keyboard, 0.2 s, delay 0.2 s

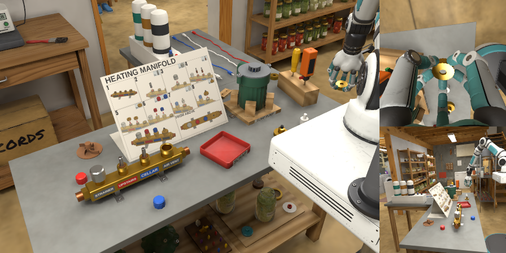R 548 647 1132, 6 98 19, -48 19 -86, 35, tips 0 -24 145, 24 -7 145, 16 21 145, -15 21 146, -24 -7 146. Base. Camera 783, -2 59 81, 100 4 0

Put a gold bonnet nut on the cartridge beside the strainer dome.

> a42 r6 s21 i1 q3 x15 middle -1 1 0
